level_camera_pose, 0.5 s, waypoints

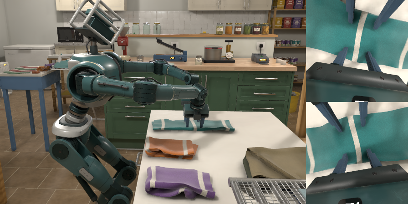R 201 491 1274, 0 92 40, 100 0 1, 57. L 201 491 1364, 0 95 -31, -100 0 0, 55. Base. Camera 1312, 0 28 96, 100 0 0
R550623569500592540600500501057 L550623591500595469400500500055 B500500500

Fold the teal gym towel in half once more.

R550623568499592540600501501050 L550623591500595469400500500050
